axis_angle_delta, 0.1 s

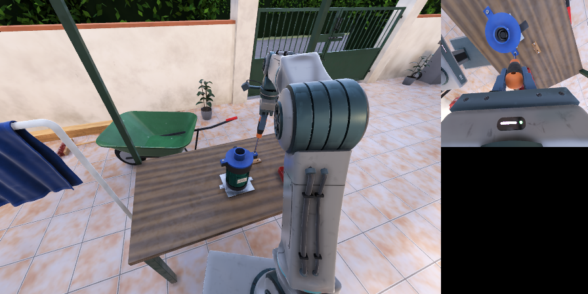R 569 57 380, 0 3 -100, 100 -8 0, 31. Base. Head 7 42. Camera 6 160 750, 73 9 -67, 12 -99 0

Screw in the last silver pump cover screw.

position: -0.2 0.1 -0.2; rotation: 0.02 -0.01 -1.00 30.7; gripper: 0.0
base: 0.0 0.0 0.0
head: -0.1 0.0
